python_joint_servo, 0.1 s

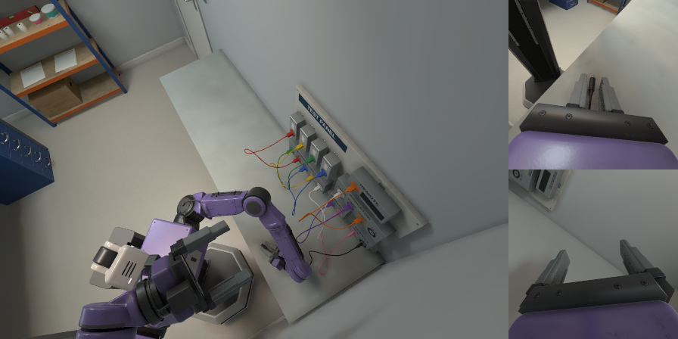R joints 158 0 104 30 90 82 -149, 406 61 784, 71 69 -16, -43 60 68, 94. L joints 112 15 37 85 94 135 148, 376 198 27, -79 35 -50, 41 91 0, 25. Torso joints 687. Base. Camera 510 17 1235, -21 41 -89, 97 23 -12
right.servo_j([2.750, 0.000, 1.819, 0.517, 1.563, 1.437, -2.597])
right.gripper.move(0.094)
left.servo_j([1.952, 0.265, 0.654, 1.491, 1.638, 2.349, 2.591])
left.gripper.move(0.025)
torso.move(0.687)
base.move(0.000, 0.000, 0.000)

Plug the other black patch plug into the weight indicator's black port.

right.servo_j([2.750, 0.000, 1.819, 0.518, 1.563, 1.437, -2.596])
left.servo_j([1.930, 0.272, 0.658, 1.494, 1.640, 2.324, 2.615])
